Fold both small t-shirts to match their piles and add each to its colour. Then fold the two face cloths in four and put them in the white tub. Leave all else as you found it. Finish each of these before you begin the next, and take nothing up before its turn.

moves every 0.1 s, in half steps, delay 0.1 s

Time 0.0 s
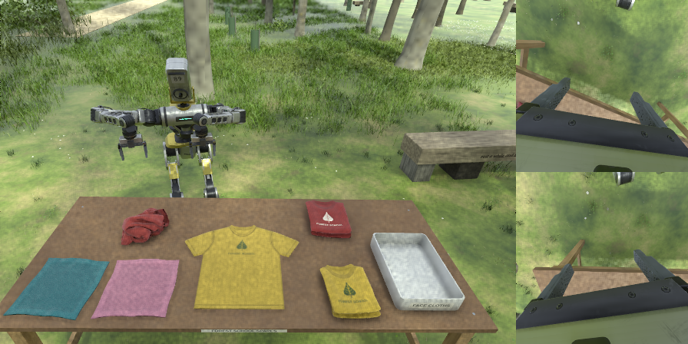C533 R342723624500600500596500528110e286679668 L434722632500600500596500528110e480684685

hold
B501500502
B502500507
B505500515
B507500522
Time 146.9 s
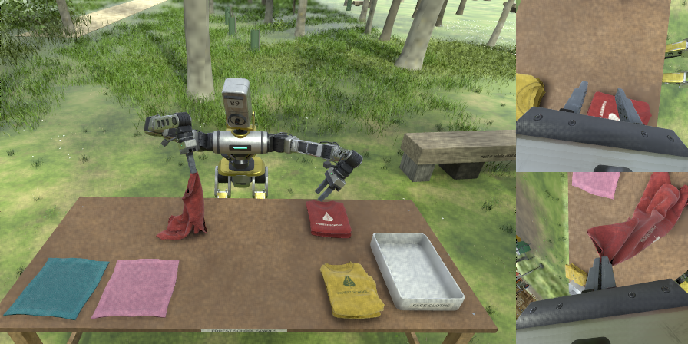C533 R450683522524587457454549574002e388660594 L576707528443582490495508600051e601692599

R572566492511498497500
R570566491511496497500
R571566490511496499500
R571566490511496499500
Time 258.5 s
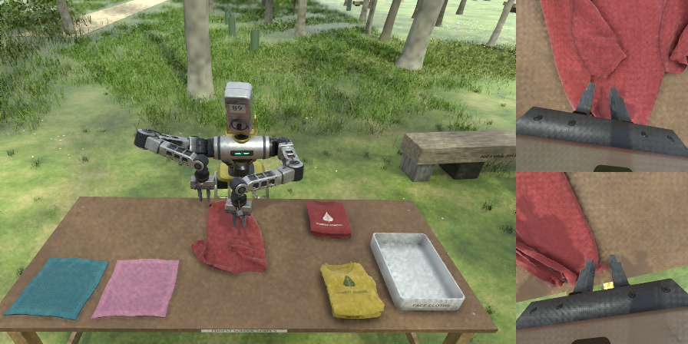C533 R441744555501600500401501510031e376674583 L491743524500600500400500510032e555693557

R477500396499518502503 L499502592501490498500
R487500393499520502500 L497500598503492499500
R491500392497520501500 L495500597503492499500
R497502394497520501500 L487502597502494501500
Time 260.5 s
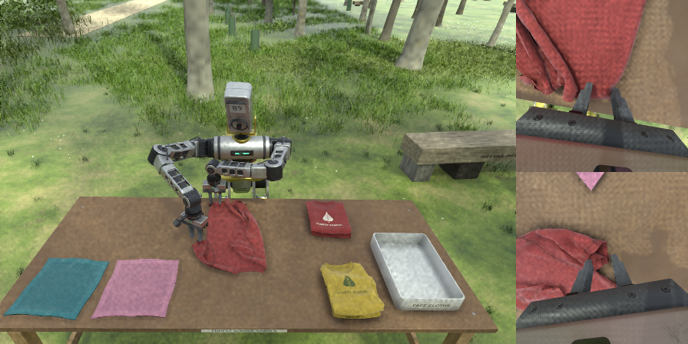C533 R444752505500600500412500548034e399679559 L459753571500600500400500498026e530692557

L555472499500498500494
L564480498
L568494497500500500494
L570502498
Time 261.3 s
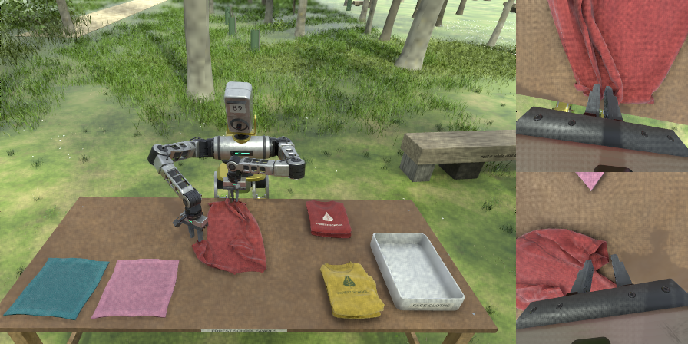C533 R444752505500600500412500548034e399679559 L486750570500600499400500498009e559691558

L540544499
L521546499
L506536500
L500518500
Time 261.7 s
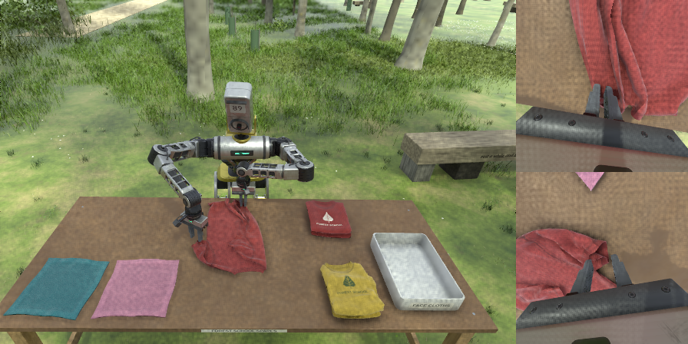C533 R444752505500600500412500548034e399679559 L493758570500600500400500498009e564696559

L500506500
L500500500500500500497
L500500500
L500500500500500500507
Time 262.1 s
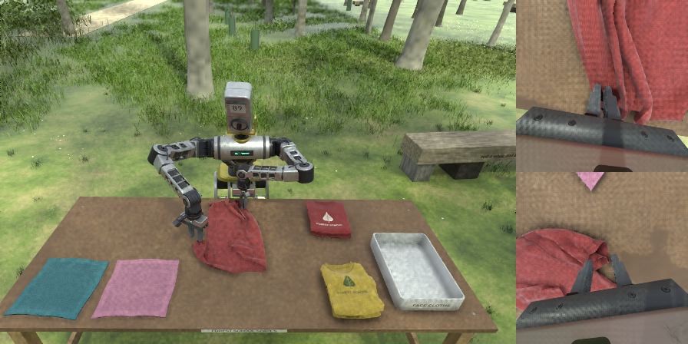C533 R444752505500600500412500548034e399679559 L493760570500600500400500498002e564697559

hold
hold
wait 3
L500502500
L500504500
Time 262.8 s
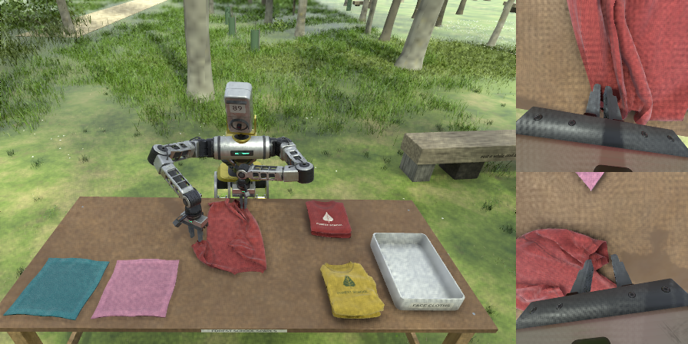C533 R444752505500600500412500548034e399679559 L493760570500600500400500498008e564697559

hold
L500504500
hold
hold
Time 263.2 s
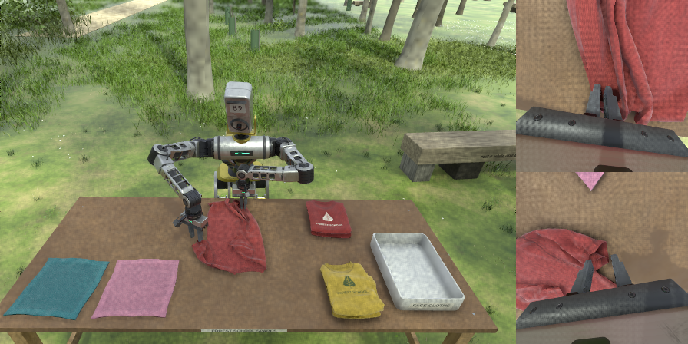C533 R444752505500600500412500548034e399679559 L493760570500600500400500498008e564697559

L500502500
L502502501
L506502502
L510502501
L516502501
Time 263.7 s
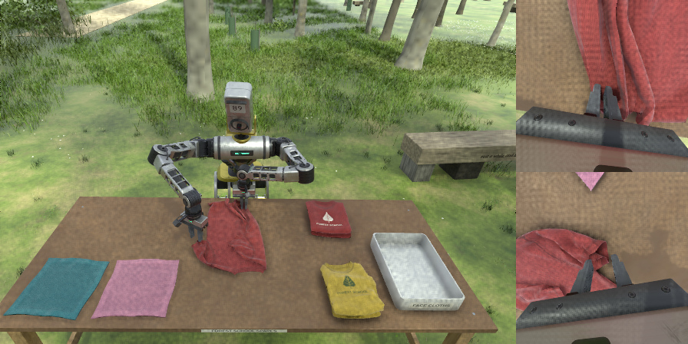C533 R444752505500600500412500548034e399679559 L494761570500600499400500498008e565697559

L522502503
L526502504
L528504503
L530504504
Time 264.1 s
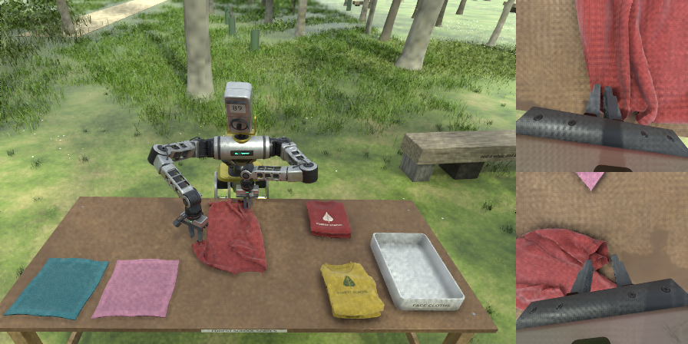C533 R444752505500600500412500548034e399679559 L500761571500600499400500498008e570697561

L532504504
L532504504
L535504503
L535504503
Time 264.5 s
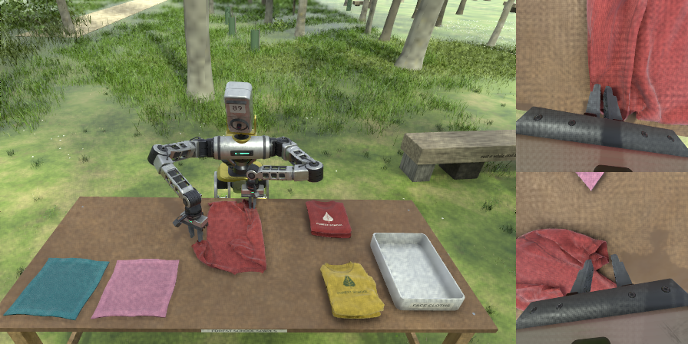C533 R444752505500600500412500548034e399679559 L507761571499600499400499498008e577698564

L533504502
L530504504
L528504503
L526504504
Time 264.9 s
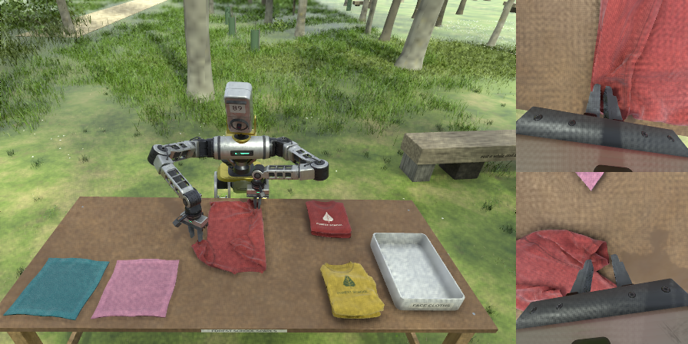C533 R444752505500600500412500548034e399679559 L512761572499600499400499498008e584698568

L520504502
L516504501
L510504501
hold
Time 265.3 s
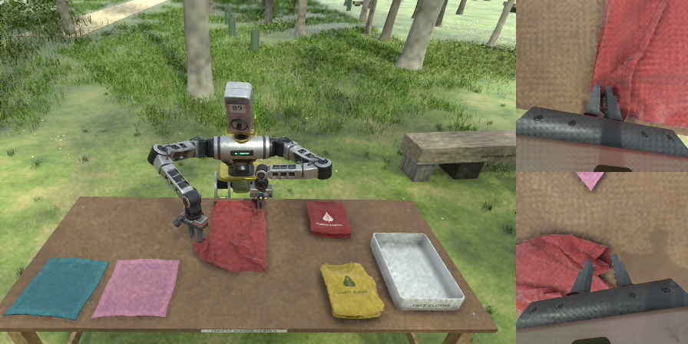C533 R444752505500600500412500548034e399679559 L515761572499600499400499498008e587698570

hold
hold
L500484500
R501500503 L496462501501500498506
R503500505 L473448499
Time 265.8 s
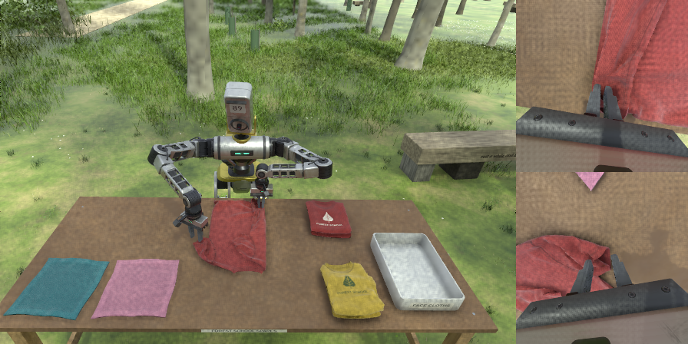C533 R444752506500600500412500548034e399679559 L514756572500600500400500498014e587696570

R503502505 L448444500501500498508
L428458502
R503502505 L417474502500500500506
R503502505 L411490502
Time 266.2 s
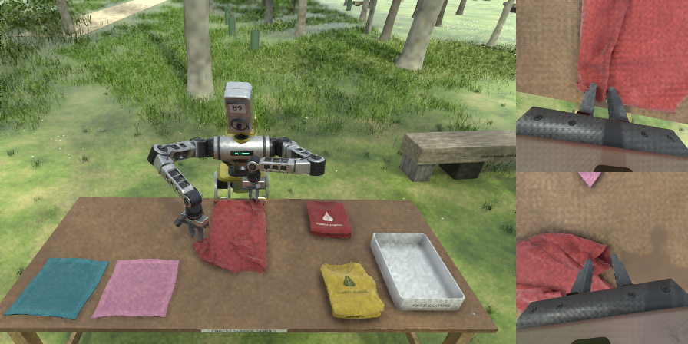C533 R445753507500600500412500548034e399679559 L501748573501600500400501498027e572690562

R503502503 L409498502500500500505
R501502503 L410504500
R503502505 L411504500e408494485
L411506502
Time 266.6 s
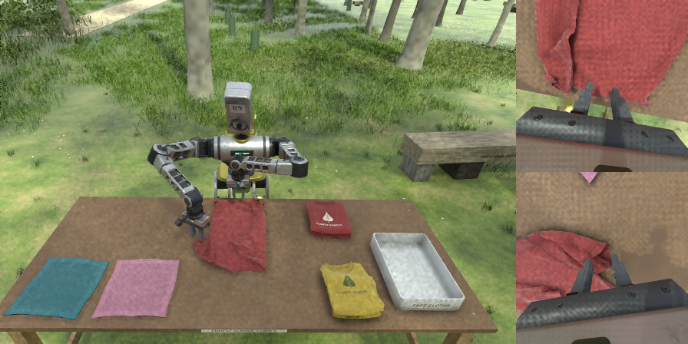C533 R445753508500600500412500548034e399679559 L479749573501600500400501498032e551689557

R501500503 L411508502
R503502503 L413520503
R503502503 L421530504
R501500503 L438530503
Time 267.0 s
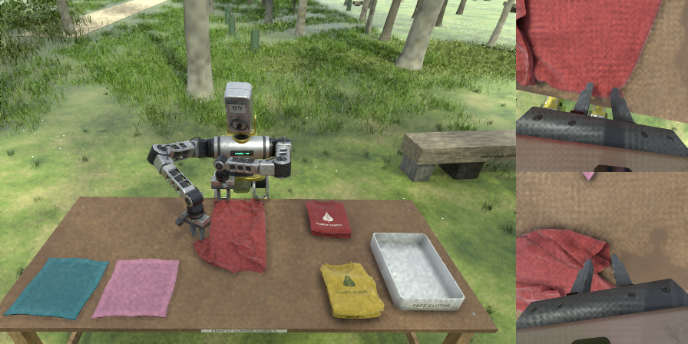C533 R446753508500600500412500548034e399679560 L464752574501600500400501498032e533691557

R501500503 L460524501
L481514500
L494504500
hold
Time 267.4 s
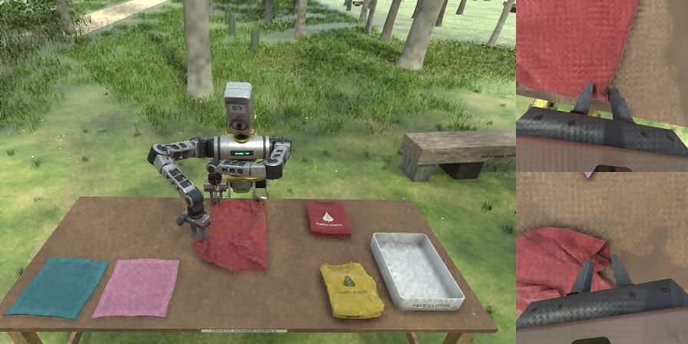C533 R446753508500600500412500548034e399679560 L458756574501600500400501498032e527693558

hold
R500502500 L500502500
R500514500 L500510500
R500530500 L502520501
R500538500 L500524500
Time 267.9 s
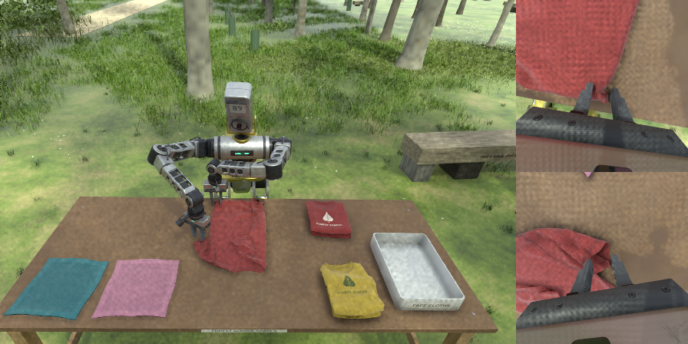C533 R446756508500600500412500548034e399680559 L458758574501600500400501498032e527694558

R500534500 L500522500
R500522500 L500516500
R500514500 L500510500
R500508500 L500506500
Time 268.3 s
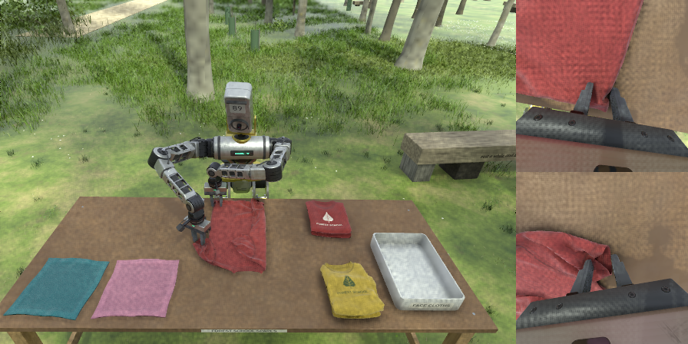C533 R446761508500600500412500548033e399683558 L458761574501600500400501498032e527695558

R500508500 L500506500
R500510500 L500506500
L500506500
L501508498
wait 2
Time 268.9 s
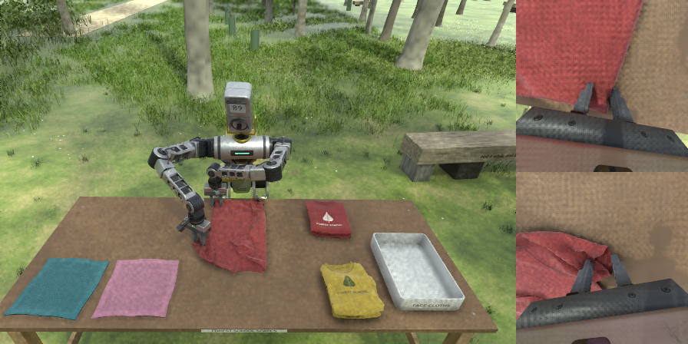C533 R446762508500600499412501548033e399683558 L458762574501600500400501498032e527696558

R497508501501500503490 L502506501502500501490
R500508500501500503490 L504506499501500503490
R505508497502500501490 L504506499499500502495
R505508497502500501494 L509506499
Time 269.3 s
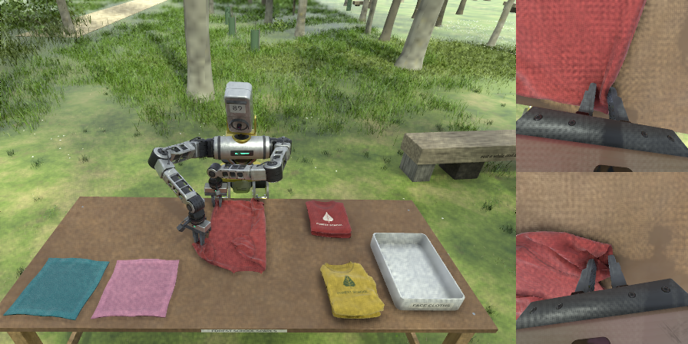C533 R447762508500600499412501548021e400683558 L459762574500600500400500498018e528696557

R505508497502500501490 L509506499500500500491
R505510497 L509506499
R507510498502500501494 L508506501500500500495
R508510496502500501494 L511506499
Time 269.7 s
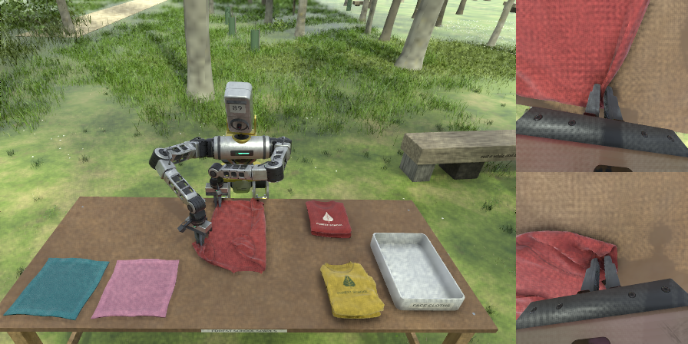C533 R448762507500600499412501548002e401683557 L460762574500600500400500498003e529695557

R507510498 L511506499
L509508499
hold
R502508501 L504508499501500498490
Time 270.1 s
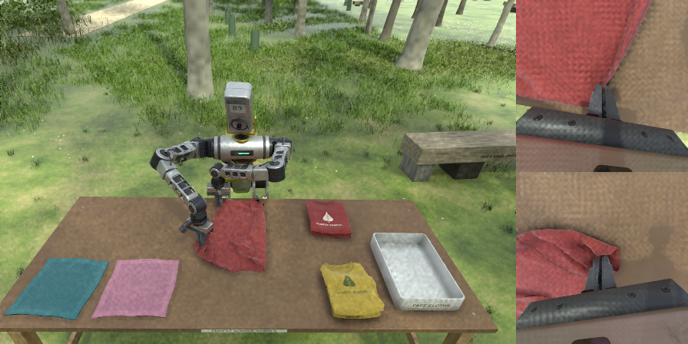C533 R449762507500600500412500548002e402683557 L461762574500600500400500498003e530695557

hold
hold
L503506499
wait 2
R502492501501494503500 L504498499501500504500
R506474502500488506500 L506488500501500511500
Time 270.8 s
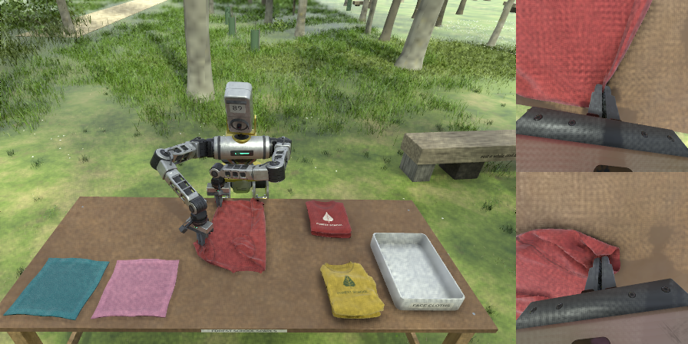C533 R449761507500600500412500548002e402683556 L461762575500600500400500498003e531695557

R516452501499480508500 L508478501501500517500
R525438502501476509500 L510470501499500521500
R535438501501474509500 L517468499499500521500
R544444502503476509500 L521470501499500521500
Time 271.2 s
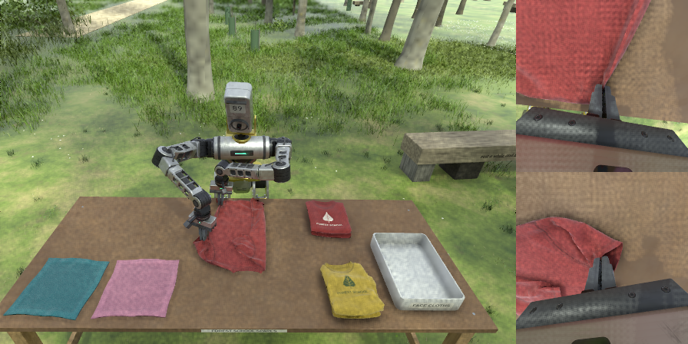C533 R453751507494600500406494534002e407678556 L463757575487599500401487498003e541694556

R554452503503476509500 L525476502499500521500
R560462503501478509500 L529480501499500521500
R564470504501478509500 L532484500500500519500
R566476503503478509500 L532488500500500519500
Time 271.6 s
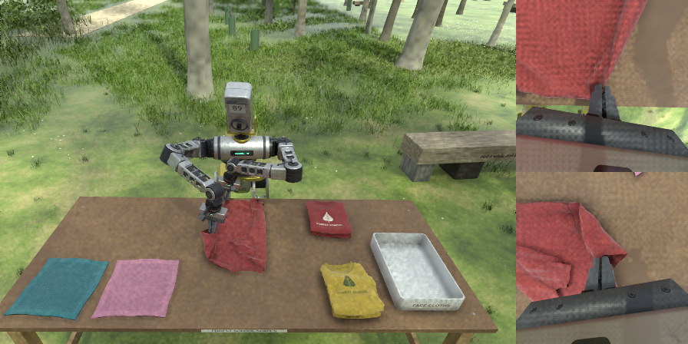C533 R464742507487599500402488518002e419674554 L469752575472596499404472498003e556695557

R568486503503478509500 L531494502500500519500
R570494504503478509500 L533498502500500519500
R571502502504478508500 L534500500500500519500
R571508502504480508500 L534502500500500519500
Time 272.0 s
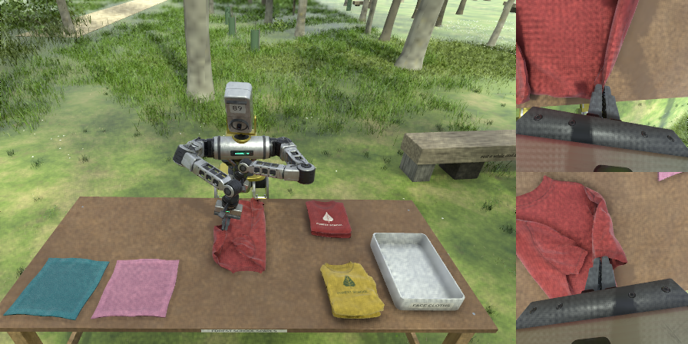C533 R479739508481598500402481501002e436676552 L476750575459591499409459498003e571700561

R569516502504478508500 L533506502500500519500
R566522503505476510500 L533510502499500521500
R562532504505476510500 L531516502499500521500
R556542504505476510500 L527522501499500523500
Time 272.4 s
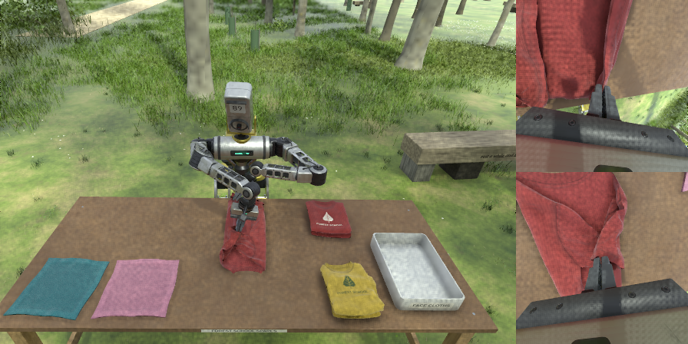C533 R495743509473596500405474482002e453683553 L484752575445583499417445498003e586707569

R544552502507474511500 L521526501498500525500
R534556500507474511500 L517528499500500525500
R521548501506478508500 L511524499500500519500
R511536499504484506500 L504518499500500513500
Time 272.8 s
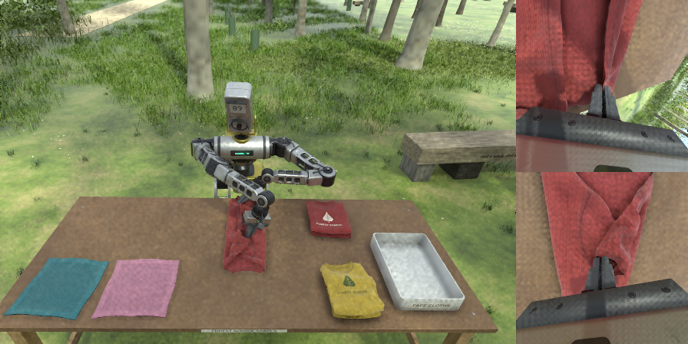C533 R503754509466594499412468464002e467694556 L488758575432573499427432498003e597715580

R504520499 L500510500500500506500
hold
L500500500
hold
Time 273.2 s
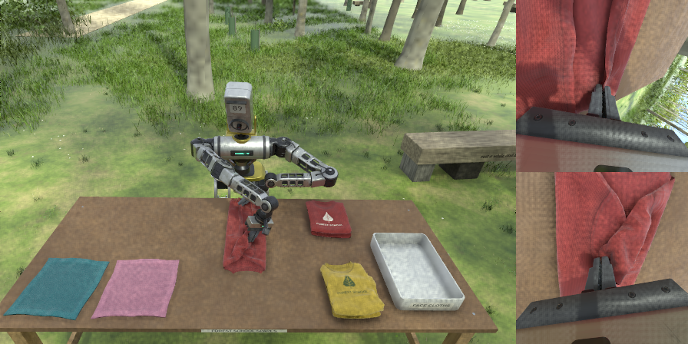C533 R503757509466594499414468461002e469696557 L488759575430571499429430498003e598717582

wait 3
R504498501501500496505 L500496500499500502510
R510496501501500490515 L502494501497500501518
R518496504501500484500 L508492502
R525496506500502481500 L515492501500500500500e513482511
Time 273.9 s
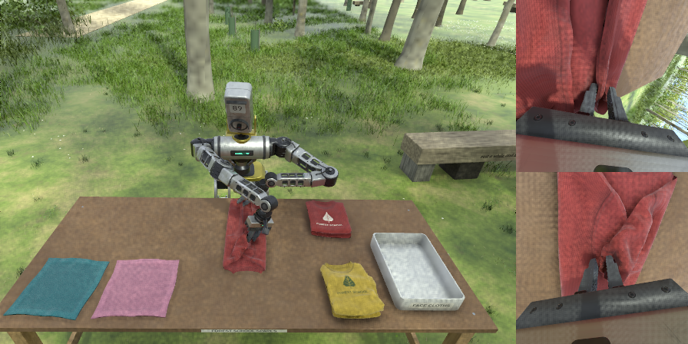C533 R505756509470595500412472461017e466694556 L488758575429571498429429499021e599716582

R529494509500504481500 L521488501e517480518
R528492511499506483500 L523488501501500498500
R522490509499508485500 L523486501500500494500
R518488508500508487500 L521482501501500490500
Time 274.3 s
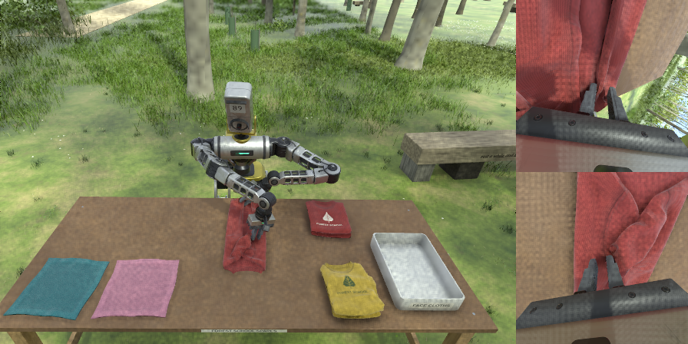C533 R511755511483599500408484464017e462691554 L492756575430571498429430499021e602712586

R513484506499508489500 L519478500501500490500
R510482508499508489500 L519478500499500489500
R506480508499510489500 L518480502500500487500
R504478508499510489500 L516480501501500485500
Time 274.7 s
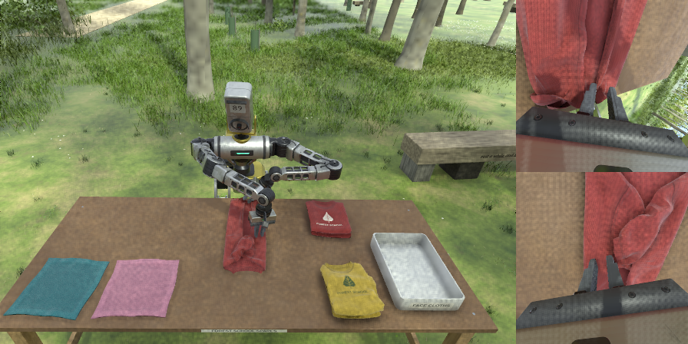C533 R513751513491600500405491469017e458688553 L497751575436577498423436499021e603707586

R504474508499508489500 L515478501501500485500
R504474508501508490500e481474500 L513478500501500485500
R503478505501506492500e485478501 L511482499500500487500
R499486502499504496500 L506488500501500490500
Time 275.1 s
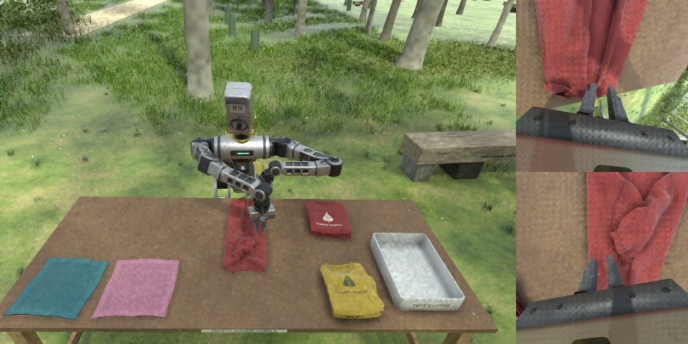C533 R514746514498600500403499476017e454683553 L500746575444583498417444498021e602702584

R499494502501502498500 L504494501
hold
L500500500
R500500500
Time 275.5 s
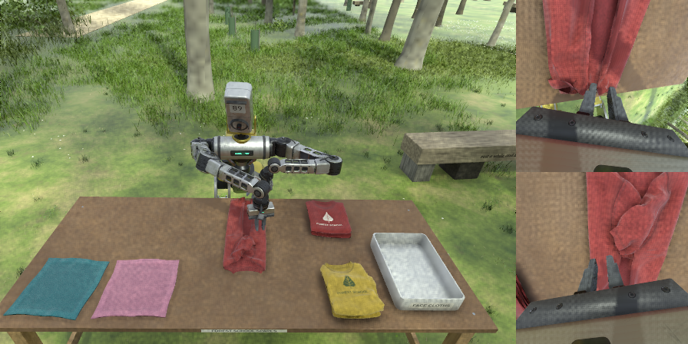C533 R514745514500600500403500477017e453683553 L500745576447585499415447498021e601701583

B499500500
B491500500
B479500500
B471500500
B474500500
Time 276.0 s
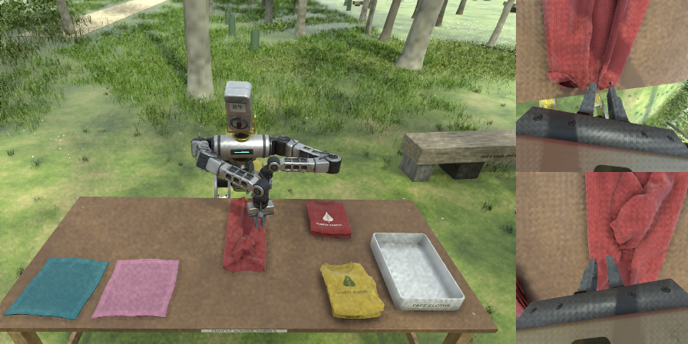C533 R513745523500600500403500477017e453683560 L499745584447585499415447498021e601701590

hold
hold
hold
hold
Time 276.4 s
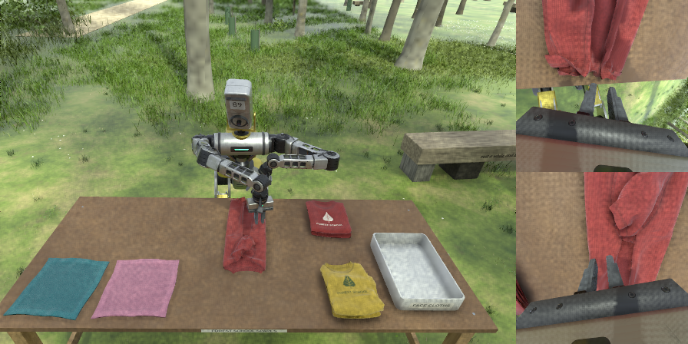C533 R513745525500600500403500477017e452683563 L499745586447585499415447498021e600701594

hold
hold
R482494509501492498503 L515496499497506497503
R462486521500484494508 L535490497492514493506
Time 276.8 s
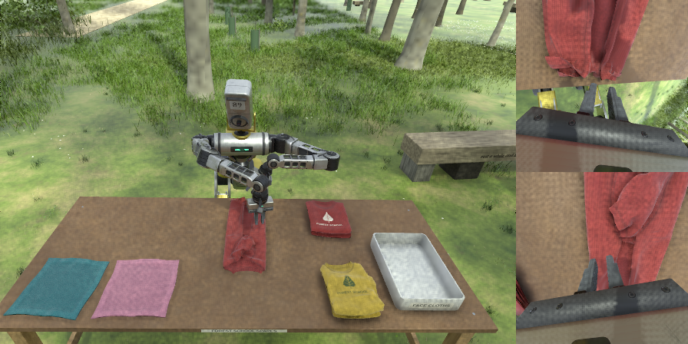C533 R511744526501600500404501473025e450682563 L502745586448585499415448501027e601701594

R441476533499478491500 L551484493486522491500
R431476543499472489504 L558484492485528489503
R432478547499468489500 L554486490483532488500
R436484546499468491504 L545490492485534489503
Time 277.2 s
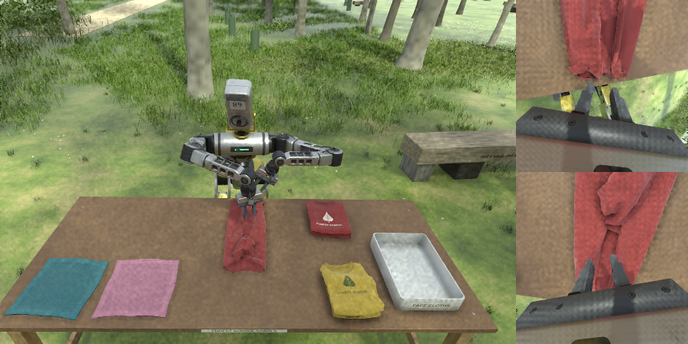C533 R497739535509600500411507454033e429676563 L513742584454589499414456525033e607699603

R443492546499468491500 L532494494484532491500
R448498548497468491503 L521498494484532492503
R450502549496468492500 L515500494484534492500
R453502548494468492504 L515502494484534492504
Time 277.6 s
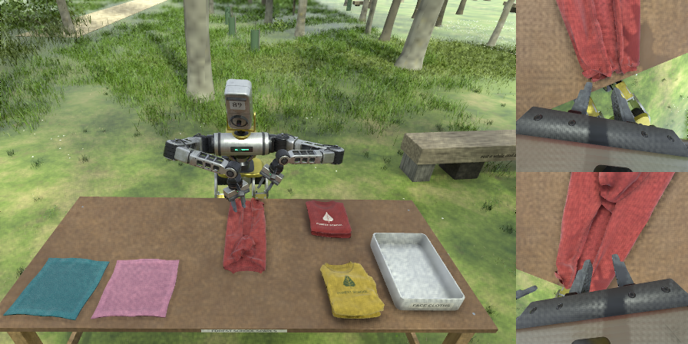C533 R487739544514599499423511437036e411675566 L517741583459591499420464547036e608699605

R455502546494468494500 L512502496484532492500
R457502547494468494500 L509500497484532492500
R462502546494468494500 L508500496485532493500
R468502546494470494503e451504526 L508500496485534493504e499492497
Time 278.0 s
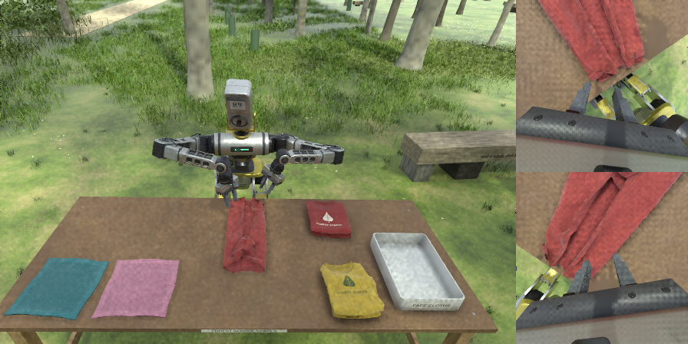C533 R478739554520598498441510420040e397677571 L519741582463593497432475569040e608699605

R477504545493470496500 L505500497485534495500
R481504544491470495500 L503500499485534495500
R490504543491470495500 L501502498485534495500
R496506543491470495500 L499502497485534493500
